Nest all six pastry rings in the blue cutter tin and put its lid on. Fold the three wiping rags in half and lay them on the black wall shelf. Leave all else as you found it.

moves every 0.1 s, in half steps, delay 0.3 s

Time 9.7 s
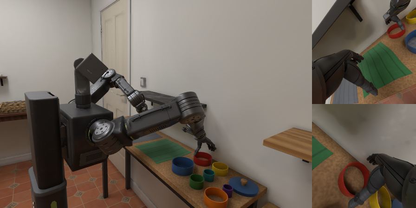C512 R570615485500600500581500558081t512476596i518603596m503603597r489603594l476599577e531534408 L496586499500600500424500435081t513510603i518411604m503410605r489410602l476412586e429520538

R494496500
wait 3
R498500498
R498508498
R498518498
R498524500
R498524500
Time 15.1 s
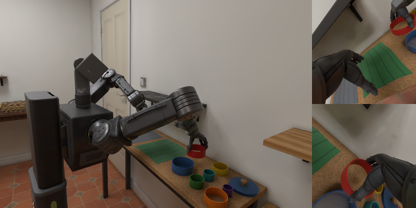C512 R556605474501600501581499558081t513484601i518594602m504593604r489589602l477583588e526528391 L496586499500600500424500435081t513510603i518411604m503410605r489410602l476412586e429520538

R454502468t499503500i500495502
R461502472t499503501
R467502476t499505501
R473504481t500507503i500494503m500498501
R477504485t500508503i499493503
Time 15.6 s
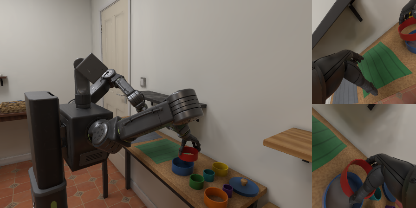C512 R546605467501600501581499558081t513483600i518594602m503592604r489588602l477583588e524529384 L496586499500600500424500435081t513510603i518411604m503410605r489410602l476412586e429520538

R481504487m500497501r500499500
R485504489t500505501i499493502
R485506489t500502500m500498500
R488504491t499501500i499494502
Rt499501500m500499500
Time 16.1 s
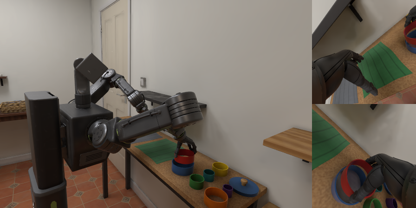C512 R540606463500600500581499558081t513485601i518595602m503593604r489589602l477583588e523531380 L496586499500600500424500435081t513510603i518411604m503410605r489410602l476412586e429520538

hold
R496498500t500502501i500497501m500501500
Ri500501500
hold
hold
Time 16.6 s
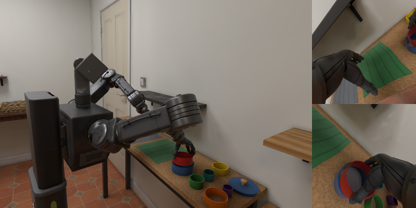C512 R539607461500600500581500558081t513483599i517591604m503592604r489588602l477584588e523531379 L496586499500600500424500435081t513510603i518411604m503410605r489410602l476412586e429520538

R498498500504500500500t499501500m500499500
R498498500510500499500
R500498500514500499500
R500498500516500497500
R500498502516500497500t500502501
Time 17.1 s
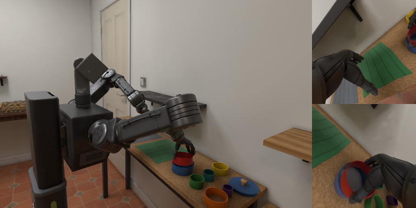C512 R539607461500600501581499558081t513483600i517592603m503592604r489588602l477584588e523532377 L496586499500600500424500435081t513510603i518411604m503410605r489410602l476412586e429520538

R500498502514500497500
R500498500510500499500
R500498500508500498500
hold
R498500500
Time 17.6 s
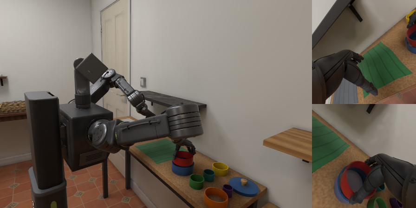C512 R539607462502599512581492558081t512483600i517592603m503592604r489588602l477584588e523537373 L496586499500600500424500435081t513510603i518411604m503410605r489410602l476412586e429520538

R498504500t500501500
R496510500
R496514500
R496518500
R498518500t499503501
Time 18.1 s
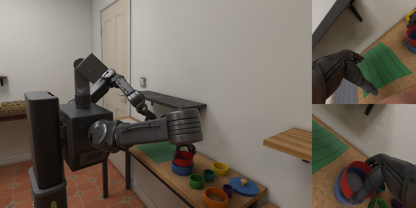C512 R539607462502599515581489557081t513483600i517592603m503592604r489588602l477584588e523539371 L496586499500600500424500435081t513510603i518411604m503410605r489410602l476412586e429520538

R498520500
R498520500i500499500
R498518500
R498512500
Rt500501501
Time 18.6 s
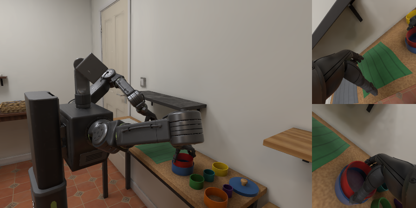C512 R539611462502599515581489557081t512483600i517592603m503592604r489588602l476584588e524541372 L496586499500600500424500435081t513510603i518411604m503410605r489410602l476412586e429520538

R496500500
hold
Rt500502501i500505497m500501499r500506498l500506496
Rt501503501i500506497
R498494500t500499499i500508496m500505497r500509496l500510493
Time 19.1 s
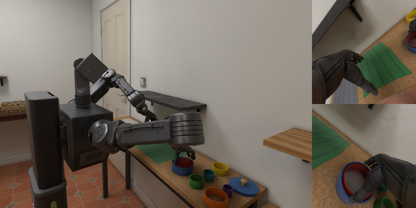C512 R539614462502599515581489557081t512484600i517588605m503592604r489588602l476584588e525542373 L496586499500600500424500435081t513510603i518411604m503410605r489410602l476412586e429520538

R498484500t500497499i500508496l499509494
R498474498t500497498m500504498
R500466494500498500500l499503498
R507468480498490500500
R514476465498482498500
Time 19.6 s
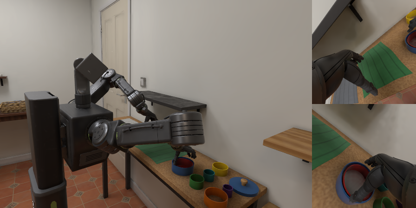C512 R539613462502599515581489557081t512484600i517592603m503595602r489596599l477592583e525542373 L496586499500600500424500435081t513510603i518411604m503410605r489410602l476412586e429520538

R521486449496474498500
R523494441494470498500e460574420
R523500439494464500500e455526438
R523502437492462500500e454460466
R526498431492462498500i501503498e449410483
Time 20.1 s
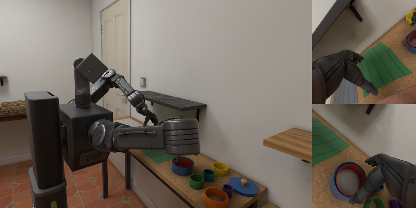C512 R542608455501599514575490566081t513483599i517594602m503597601r489597598l476595581e518549359 L496586499500600500424500435081t513510603i518411604m503410605r489410602l476412586e429520538

R528496425492464496500i501503498e452416492
R532494426494466496500e461456484
R534496426494466496500i500503498
R532498428494464498500i500503498
R528500429492462498500i500503498
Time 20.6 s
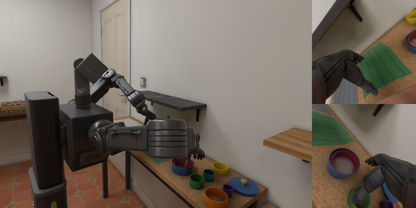C512 R547608443499600509555493583081t513483599i518594602m503597601r489597598l476595581e509540354 L496586499500600500424500435081t513510603i518411604m503410605r489410602l476412586e429520538

R526498431492460500500i500503498
R526498431492460498500i500503498
R525498433492460498500i500503498
R525500435494464498500i500503498
R523506439494468500500
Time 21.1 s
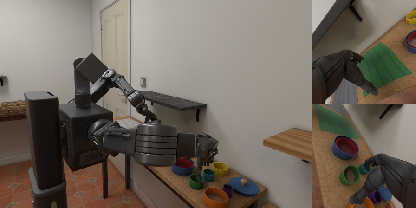C512 R555608425499600505529496596081t513483599i518594602m503597601r489597598l476595581e503545347 L496586499500600500424500435081t513510603i518411604m503410605r489410602l476412586e429520538

R523512443494476500500
R523520451496482500500
R520526461498488500500
R513530473
R507534484498496500500
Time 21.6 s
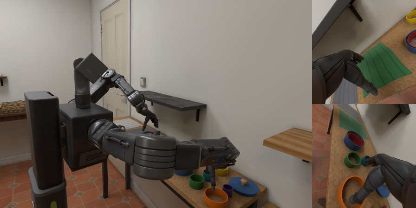C512 R560609413500600501507499600081t513483599i517594602m503597601r489597598l476595581e504549346 L496586499500600500424500435081t513510603i518411604m503410605r489410602l476412586e429520538

R502532492
R498530496
R498524498
R498520500
R498518500
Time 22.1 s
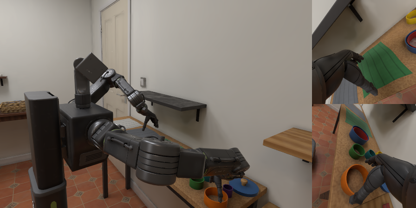C512 R564616407499600500501500600081t513483599i517594602m503597601r489597598l476595581e505552347 L496586499500600500424500435081t513510603i518411604m503410605r489410602l476412586e429520538

R496516500
R496512500i500503498
Ri500503498
R498502500i500503497
R498502500i501504496
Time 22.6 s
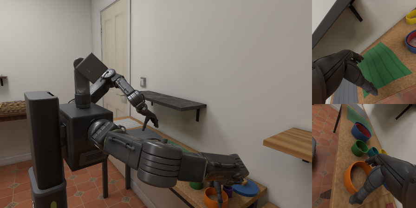C512 R564621407500600500501500600081t513483599i517594602m503597601r489597598l476595581e506553347 L496586499500600500424500435081t513510603i518411604m503410605r489410602l476412586e429520539

Ri501505495
Ri501503497
Rt500501501i500497502m500499501r500498501l500496503
Rt500507504i500491506m500493504r500492504l501491506
Rt500511505i500489506m500488504r500488504
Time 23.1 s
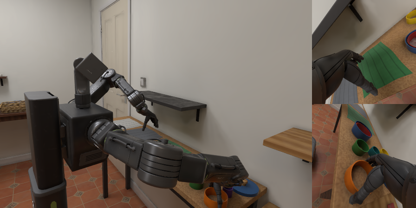C512 R564622407500600500501500600081t513483599i518597600m503597601r489597598l476595581e507554347 L496586499500600500424500435081t513510603i518411604m503410605r489410602l476412586e429520538

Ri500491504
Rt500503501i500499500m500496501r500497501
Rt500497499m500499501r500497500l500498501
Rt500502500i500498501m500498501r500497500l500498501
Rt500505501i499496501m500496500l500498501
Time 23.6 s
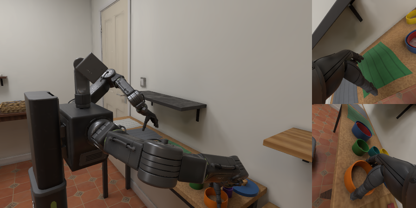C512 R564622407500600500501500600081t513489603i518590604m503587605r489586602l477586587e507554347 L496586499500600500424500435081t513510603i518411604m503410605r489410602l476412586e429520538

Rm500497500
Ri500496501m500497500
hold
Rm500496500
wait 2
R498490500
R498480500
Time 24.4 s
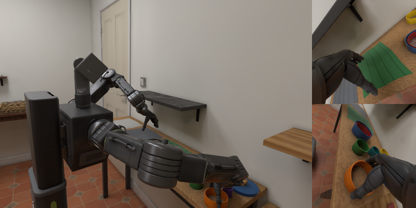C512 R564622407500600500501500600081t513490603i518589604m503587605r489584602l477584588e507554347 L496586499500600500424500435081t513510603i518411604m503410605r489410602l476412586e429520538

R498466500
R496454502
R494442506
R491434512t498503500m501496501r500499500
R484440529500502500500
R476454547500506500500
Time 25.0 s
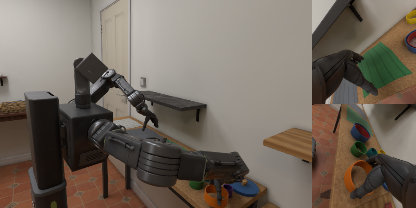C512 R564617407500600500501500600081t513490603i518589604m503587605r489584602l477584588e506552347 L496586499500600500424500435081t513510603i518411604m503410605r489410602l476412586e429520538

R469474564500512500500
R464486572502516500500
R462494578502520500500r500498500e508490508
R460498578502522500500e513494513
R460500580502522500500
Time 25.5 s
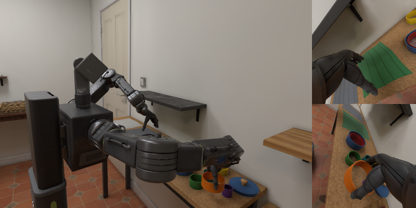C512 R560606415500600499506501600081t512491603i518589604m504587605r489584602l477584588e505550347 L496586499500600500424500435081t513510603i518411604m503410605r489410602l476412586e429520538

R460500580502522500500
R460500580502522500500
R462500578500522498500
R462500578500522498500
R462500574502522500500
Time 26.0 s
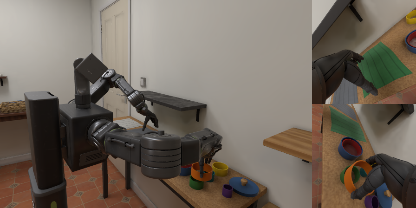C512 R553606430499600500520501598081t512490602i518589604m504587605r489583602l477584588e507549349 L496586499500600500424500435081t513510603i518411604m503410605r489410602l476412586e429520538

R466500568502520500500t500503501m500496500
R469498562502518500500
R473498555502516498500
R475498549502514498500
R478502543500510498500
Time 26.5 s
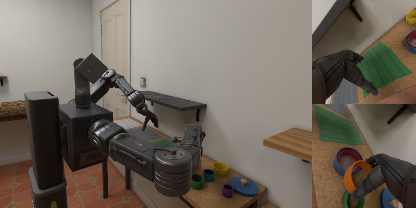C512 R546607447499600499535501594081t512490602i518589604m504586605r489583602l477584588e516565354 L496586499500600500424500435081t513510603i518411604m503410605r489410602l476412586e429520538

R480502537500506500500e520542543
R484502529e516524535
R487502523e513508525
R487502519e509508516
R489502515e507504512
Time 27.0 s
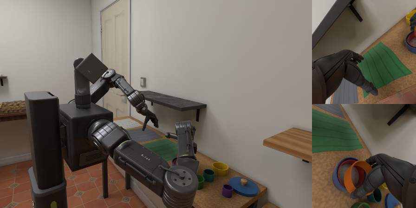C512 R541607458500600500544500590081t513490603i518589604m503586605r489583602l477584588e522584366 L496586499500600500424500435081t513510603i518411604m503410605r489410602l476412586e429520538

R491502510e505502510
hold
hold
hold
R498506500
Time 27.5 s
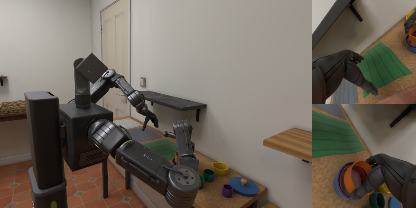C512 R539608461500600500544500590081t513490603i518589604m503587605r489583602l477584588e524584368 L496586499500600500424500435081t513510603i518411604m503410605r489410602l476412586e429520538

R498514500t499502501i499499501r501499501e498494496
R498518500e498492494
R496520500e498490494
R496520500t499510503i500493502m500493500r501500500l500497502e498496496
R496518500r500501500l500495502
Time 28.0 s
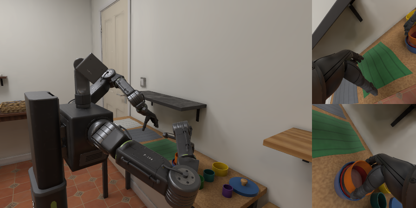C512 R539610461500600500544500590081t513488602i518590604m503586605r490583602l477584588e524584367 L496586499500600500424500435081t513510603i518411604m503410605r489410602l476412586e429520538

R498514500
R498510500
R498506500
hold
hold
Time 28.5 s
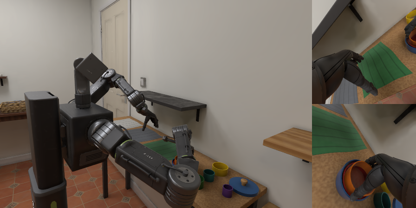C512 R539614461500600500544500590081t512487602i518588605m503585605r490584603l477579590e523583367 L496586499500600500424500435081t513510603i518411604m503410605r489410602l476412586e429520538

hold
Rt501508503i499497501m500495501l500499501
Rt500503501i500499500m500498500l500501500
Rt500499500i500501500m500501500
Rm500501500r500502500l500501499
Rt500498499i500501500m500502500r500503500l500502499
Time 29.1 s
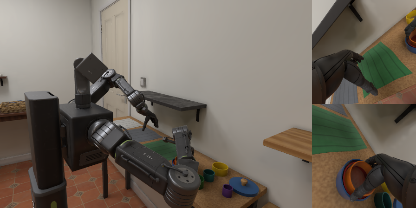C512 R539615461500600500544500590081t512487602i518588604m503586605r490584603l477579590e523583366 L496586499500600500424500435081t513510603i518411604m503410605r489410602l476412586e429520538

Rt500497498i500501500m500503500r500504500l500503499
Rt500495497i500505497m500506498r500507499l500506497
Rt500499499m500506498r500507498l500506497
Rt500502501i500504498m500506498l499509495
Ri500504498m501506498r500503498l499512493
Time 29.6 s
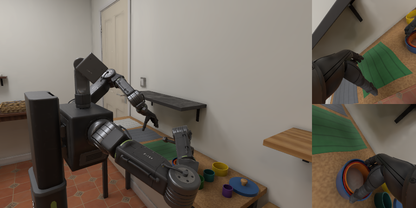C512 R539615461500600500544500590081t512482600i518590604m503589605r490588602l477581590e523583366 L496586499500600500424500435081t513510603i518411604m503410605r489410602l476412586e429520538

Rl499509495
Rt501501500m500502499l499506496
Rt500501500m500499500
Rl500500499
Rm500499501l500499500
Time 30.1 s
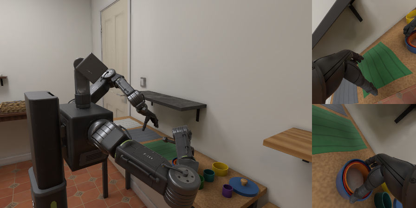C512 R539615461500600500544500590081t512484601i518591603m504595602r490594600l476591583e523583366 L496586499500600500424500435081t513510603i518411604m503410605r489410602l476412586e429520538

hold
hold
R496490500t500503502i500498501m500498501r500497502l500497503
R498480500t500505501i500496501m500498500
R504468500500502500500t500502501i500499500m500497501r500499501l500498502
R514464501t500501501r500499500
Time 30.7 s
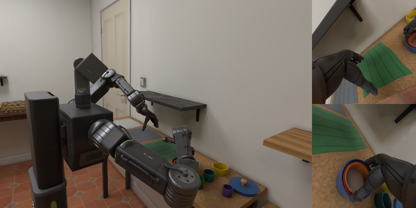C512 R539615461500600500544500590081t512485601i518592603m503594603r490594600l476591583e523583366 L496586499500600500424500435081t513510603i518411604m503410605r489410602l476412586e429520538

R534472500500504500500
R558484499500506500500i500501500m500499501r500499500
R578494500500508498500
R590498499500510498500
R596500499500512498500
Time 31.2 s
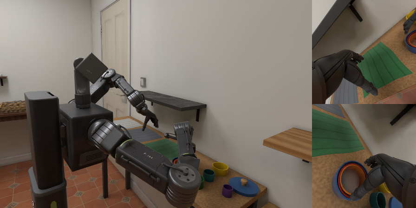C512 R542609461500600500545500589081t512488603i518590604m503591604r490591601l476589585e524582368 L496586499500600500424500435081t513510603i518411604m503410605r489410602l476412586e429520538

R598500499500512498500
R596500499500510498500
R592500499500510498500
R584502498500510498500e516496533
R578502498500510498500e516490531
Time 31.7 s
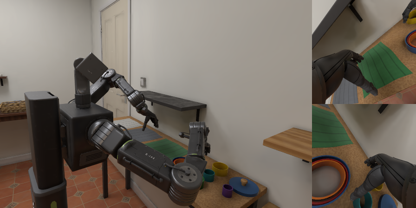C512 R563609461499600500552500585081t512488603i518590604m503590605r490591601l476589585e527585374 L496586499500600500424500435081t513510603i518411604m503410605r489410602l476412586e429520538

R568510498
R558516499
R542526500
R528532499
R514532499
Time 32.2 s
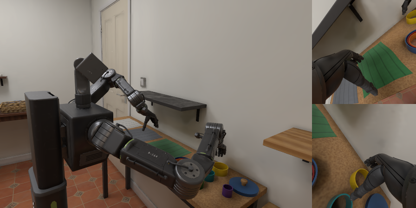C512 R581610460499600500557500582081t512488603i518590604m503590605r490591601l476589585e530585381 L496586499500600500424500435081t513510603i518411604m503410605r489410602l476412586e429520538

R504530498
R500526500
R498522500
R498518500
R496516500
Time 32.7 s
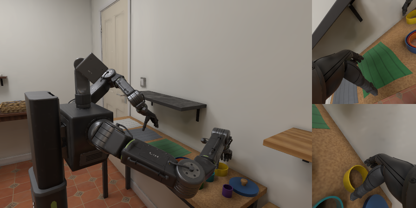C512 R586617460499600500557500582081t512488603i518590604m503590605r490591601l476589585e530587382 L496586499500600500424500435081t513510603i518411604m503410605r489410602l476412586e429520538

hold
hold
R498500500
hold
hold
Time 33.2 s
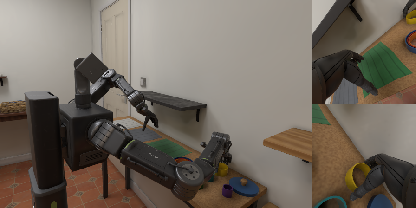C512 R586621460500600500557500582081t512488603i518590604m503590605r490591601l476589585e529588382 L496586499500600500424500435081t513510603i518411604m503410605r489410602l476412586e429520538

hold
Rt500505502i500495502m500494501r500496501l501495503
Rt500511502i500489502m500488501r500490501l501491505
Rt500504501i500498500m500499500r500494501l500496502
Rt500509502i500496501m500498500r500494500l500497502
Rt500507502i500498501m500499500r500495500l500498501
Rt500508501i500494501m500496500r500496500
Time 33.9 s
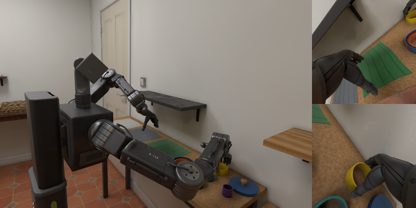C512 R586621460500600500557500582075t512495604i518583606m504583606r490585602l477583588e529588382 L496586499500600500424500435081t513510603i518411604m503410605r489410602l476412586e429520538

Rr500496500l500497501
hold
hold
Ri499497501m500498500
Rt500507501m500497500
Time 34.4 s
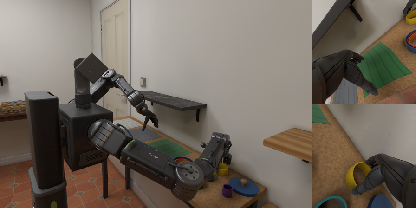C512 R586621460500600500557500582072t512498605i518582605m504583606r490578602l477579590e529588382 L496586499500600500424500435081t513510603i518411604m503410605r489410602l476412586e429520538

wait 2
R498490500
R498480500
R498466500
R496454500
R492442500
R486436499
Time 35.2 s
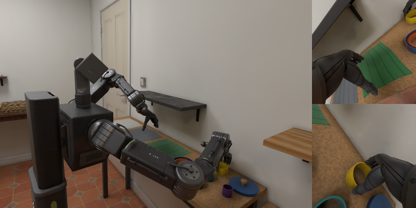C512 R586619460500600500557500582072t512498605i518583606m503583605r490578602l477579590e529588382 L496586499500600500424500435081t513510603i518411604m503410605r489410602l476412586e429520538

R468440500
R448452501e499474478
R428470502e494472466
R418486500e490474461
R414496502
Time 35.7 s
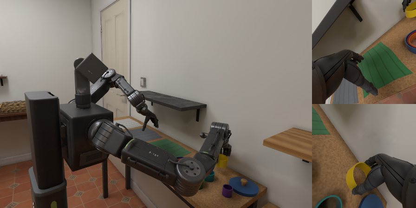C512 R583608460500600500557500582072t512498605i517583606m503583605r490578602l477579590e530585382 L496586499500600500424500435081t513510603i518411604m503410605r489410602l476412586e429520538

R412502501
R412502501
R412502501
R418500502
R424502502
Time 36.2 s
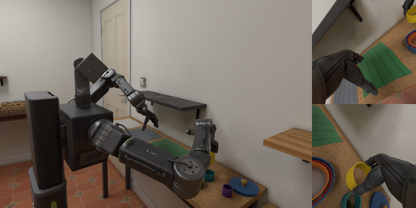C512 R566605461501600500558499582072t512498605i517583606m503583605r490578602l477579590e528580374 L496586499500600500424500435081t513510603i518411604m503410605r489410602l476412586e429520538

R432502500
R440502501
R448502499t499507501i501496500
R454500500
R462500500
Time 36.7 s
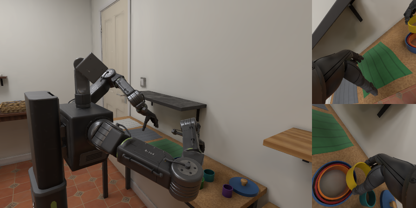C512 R550606461500600500557499582072t512498605i517583606m503583605r490578602l477579590e526578369 L496586499500600500424500435081t513510603i518411604m503410605r489410602l476412586e429520538

R468502502
R474502501
R478502501
R480502501
R482502501
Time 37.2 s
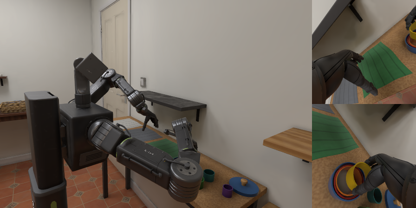C512 R541607461500600500557500582071t512498605i518582605m504583605r490578602l477579590e525578368 L496586499500600500424500435081t513510603i518411604m503410605r489410602l476412586e429520538

R486502501
R492500500
hold
hold
R498506500
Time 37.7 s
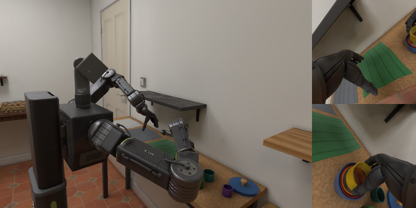C512 R538607461500600500557500582071t512498605i518582605m504583605r490578602l477579590e525578368 L496586499500600500424500435081t513510603i518411604m503410605r489410602l476412586e429520538

R498512500
R496520500
R496524500
R496526500
R498524500
R498520500
